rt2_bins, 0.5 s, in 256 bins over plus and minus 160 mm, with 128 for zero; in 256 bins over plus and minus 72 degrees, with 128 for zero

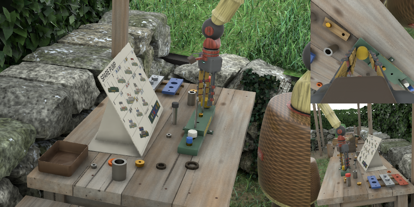R 377 -210 75, 0 -1 -100, -38 93 -1, 41. Base. Camera 751 1636 804, -9 -92 -38, -100 8 5

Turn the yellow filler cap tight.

0 128 128 128 129 127 84 194 128 128 128
